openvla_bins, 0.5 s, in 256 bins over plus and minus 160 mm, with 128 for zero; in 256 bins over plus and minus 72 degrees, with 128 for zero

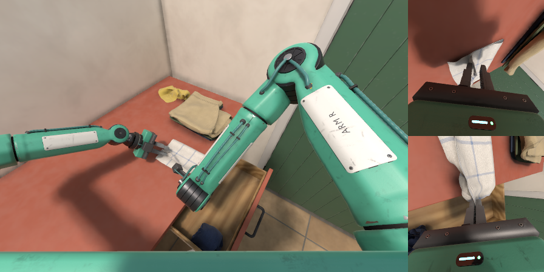R 14 165 636, 19 7 98, 44 -90 -2, 2. L -176 66 737, 71 33 62, 43 -90 -2, 18. Base. Head 0 48. Camera 1444, 0 -67 -75

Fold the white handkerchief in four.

128 128 128 128 128 128 0 111 120 113 128 128 128 41 128 128 128 128 128
